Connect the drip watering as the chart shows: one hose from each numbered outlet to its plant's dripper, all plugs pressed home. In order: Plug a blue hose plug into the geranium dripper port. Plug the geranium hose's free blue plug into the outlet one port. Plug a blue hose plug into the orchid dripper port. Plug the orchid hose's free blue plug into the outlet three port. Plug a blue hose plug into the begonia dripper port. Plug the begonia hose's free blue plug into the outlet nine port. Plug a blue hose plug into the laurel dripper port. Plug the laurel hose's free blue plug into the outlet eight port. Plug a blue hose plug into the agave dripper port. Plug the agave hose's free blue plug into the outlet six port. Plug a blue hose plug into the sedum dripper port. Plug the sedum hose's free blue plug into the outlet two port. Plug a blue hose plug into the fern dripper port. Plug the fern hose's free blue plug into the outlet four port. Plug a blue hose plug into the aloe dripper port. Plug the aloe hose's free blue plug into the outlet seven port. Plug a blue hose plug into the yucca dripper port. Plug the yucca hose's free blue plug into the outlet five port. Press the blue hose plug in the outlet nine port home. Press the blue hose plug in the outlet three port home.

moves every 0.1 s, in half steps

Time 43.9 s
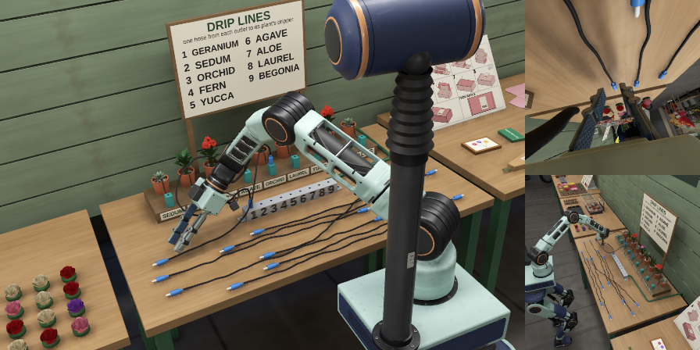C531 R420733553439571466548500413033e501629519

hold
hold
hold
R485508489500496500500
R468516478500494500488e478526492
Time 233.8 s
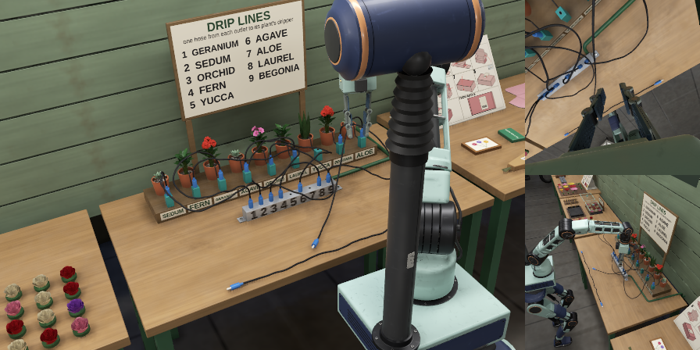C531 R552687610501599485600499504034e575608535

R431550427460534499500
R435552429462532501500
R437556427462530503500
R437562425461528507500
R441566426465526509500e510534525
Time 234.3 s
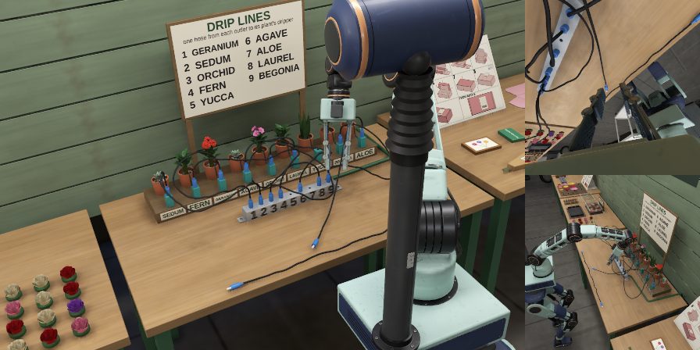C531 R535703590490587453597498475034e570617543

R445570426467524510500e518534521
R451576430471522512500
R459580435475518512500
R470580444481514509500
R479576458487510507500
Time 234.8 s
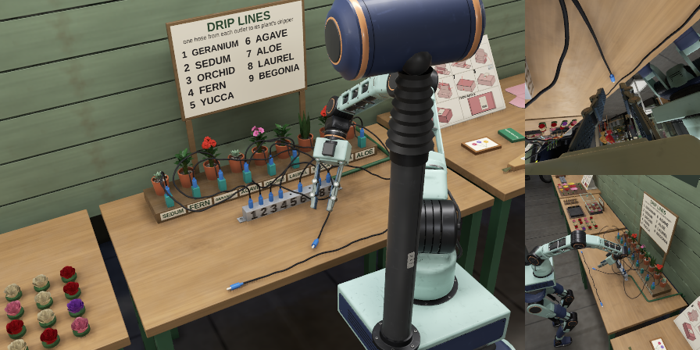C531 R523725572474573437592498460034e574626549

R486562473
R493548483498502502500
R497528492
hold
hold
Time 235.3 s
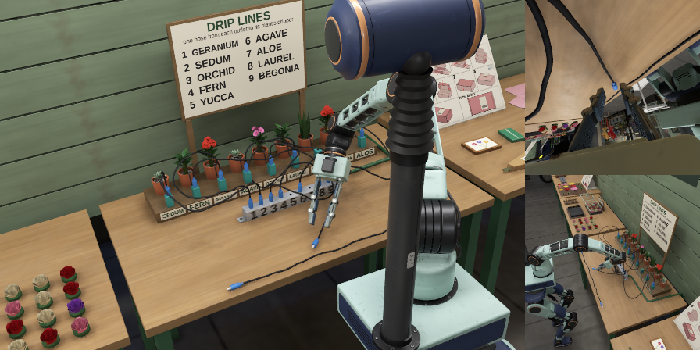C531 R522734569471571436591499459034e574632552

hold
hold
hold
R495506480
R491512463500498500487
R489516461
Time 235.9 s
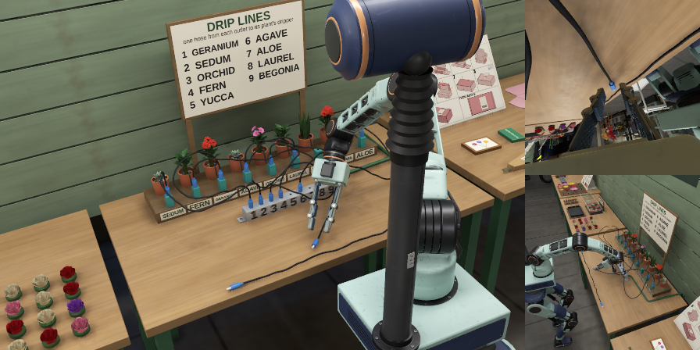C531 R520735564472571436591499459032e574630551

R487518465
R488520473
R491520483
R497516492
R500514498
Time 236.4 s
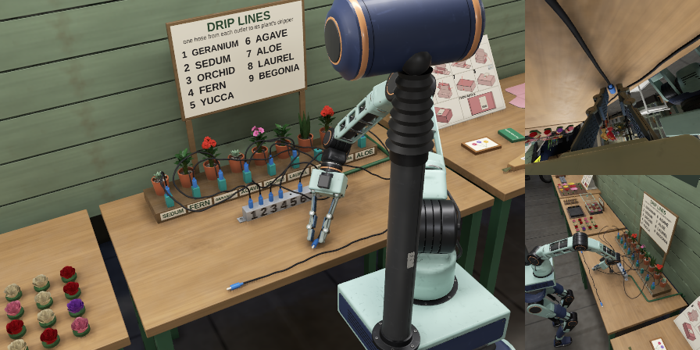C531 R518740559472571435591499459021e574630551

hold
R500502500
R500502500502500498490
R500502500500500498490
R502502500500500500481
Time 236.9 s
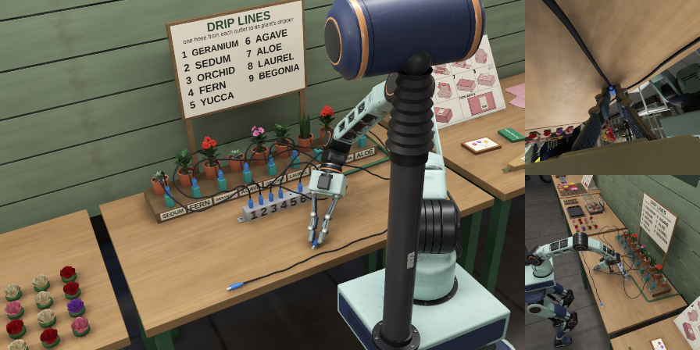C531 R518741559472571436591499460013e573630551

Re510504501
hold
hold
hold
hold
R496476500
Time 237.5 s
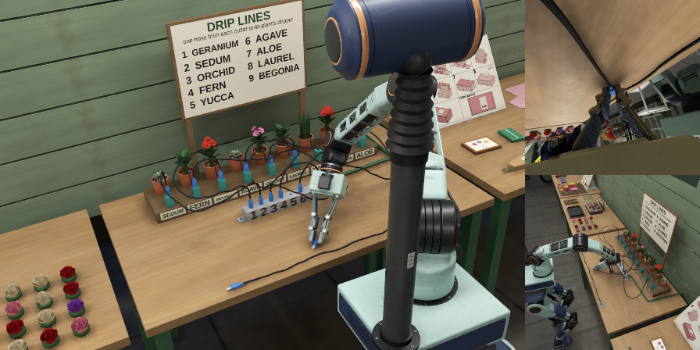C531 R518741559472571436591499459012e574631552

R494450502
R500428506508496501500
R509420511518492501500
R527416518530488500500
R544420525542482501500
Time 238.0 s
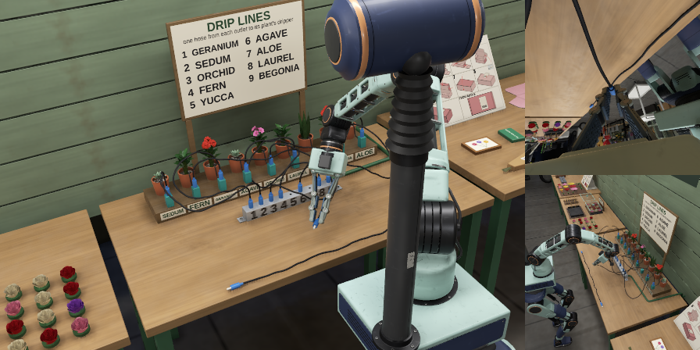C531 R520722562475580445593505464012e575614540

R554432530550478502500
R556446534552478502500
R555456540552478502500e515432405
R553462542554478502500e513442407
R547470546554478500500
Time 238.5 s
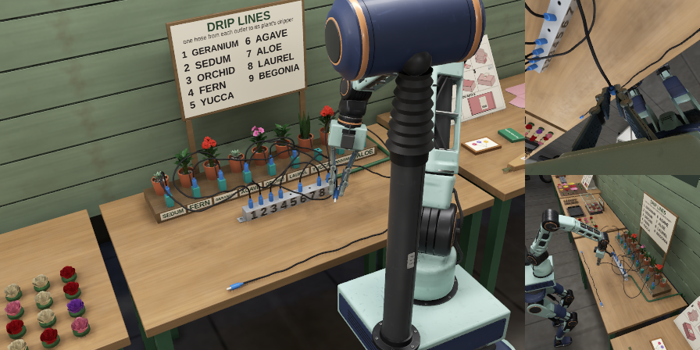C531 R535707571481597485598518491012e579592514

R540476551554478500500
R534484559554478502500
R525492564554478502500
R511502567556478502500
R495514570556478502500
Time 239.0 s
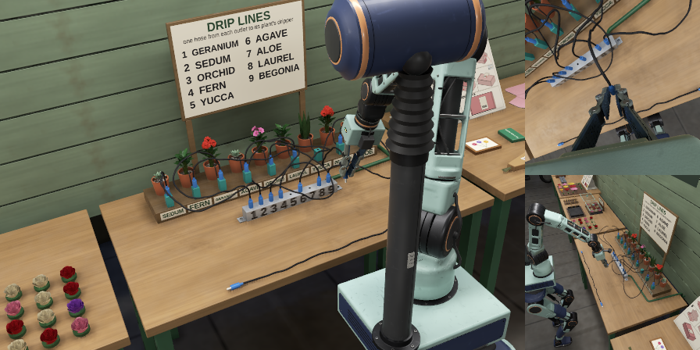C531 R543704587477592531596516522012e579586499

R475528566556478502500
R454540559554480502500
R436550551550480504500
R427556545542482503500
R431556543524490502500
